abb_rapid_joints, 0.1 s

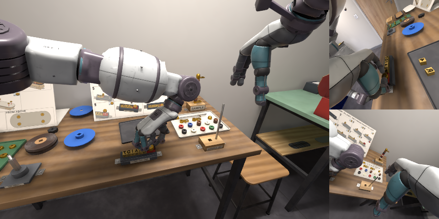R joints 136 58 -67 122 -102 97 -120, 659 -217 283, 0 0 -100, 100 0 0, 119, tips 21 -14 152, 30 130 154, 6 130 155. L joints 144 19 -113 95 117 -111 -164, 665 65 44, -3 4 -100, 59 -81 -5, 7, tips 25 -37 133, 27 -74 136, 9 -56 80. Torso joints 288. Camera 267 3 424, 88 2 -48, 3 -100 0
T_ROB_R: MoveAbsJ [136.0,58.3,-67.1,121.8,-101.9,96.8,-120.0], vmax, fine, tool0;
T_ROB_R: g_MoveTo 119.0;
T_ROB_R: Set_thumb [21.3,-13.6,151.9];
T_ROB_R: Set_index [30.0,129.6,153.6];
T_ROB_R: Set_middle [5.7,130.3,154.5];
T_ROB_L: MoveAbsJ [143.8,19.0,-113.1,94.6,117.3,-110.7,-164.1], vmax, fine, tool0;
T_ROB_L: g_MoveTo 7.5;
T_ROB_L: Set_thumb [24.8,-37.1,133.4];
T_ROB_L: Set_index [27.4,-74.0,135.9];
T_ROB_L: Set_middle [9.0,-55.9,79.5];
Set_torso [287.7];

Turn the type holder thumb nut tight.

T_ROB_L: MoveAbsJ [143.6,19.1,-112.9,93.9,119.0,-110.2,-160.6], vmax, fine, tool0;
T_ROB_L: g_MoveTo 7.7;
T_ROB_L: Set_thumb [24.8,-36.1,133.5];
T_ROB_L: Set_index [27.4,-75.0,135.8];
T_ROB_L: Set_middle [9.0,-55.4,80.0];
